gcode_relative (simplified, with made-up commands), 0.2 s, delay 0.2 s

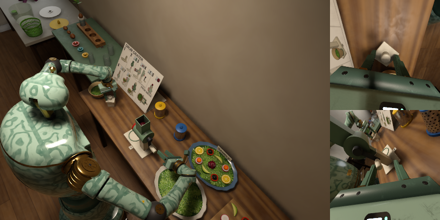R 459 -238 119, -1 94 -33, 78 -20 -59, 50. L 436 308 79, -2 -9 -100, -98 19 0, 50. Base. Camera 72 -656 1275, 40 45 -80, 79 -61 5

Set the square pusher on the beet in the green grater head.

T2 G91 G1 X0.2 Y0.8 Z-0.8 A0.0 B0.0 C0.0 S11.9
